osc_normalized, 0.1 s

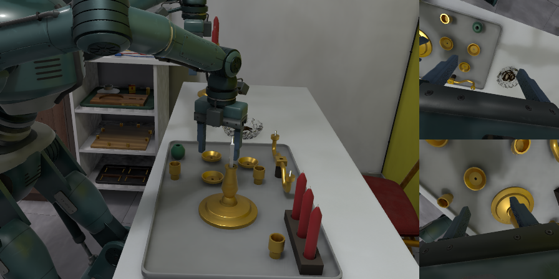R 479 50 115, 0 0 -100, 99 -12 0, 74. L 349 241 261, 0 0 -100, -31 95 0, 110. Base. Camera 679 -756 519, -24 88 -41, 96 28 4

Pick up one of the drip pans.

[-0.035, 0.060, -0.102, 0.000, 0.000, 0.000, -0.35, 0.000, 0.000, 0.000, 0.000, 0.000, 0.000, -1.00, 0.000, 0.000, 0.000]
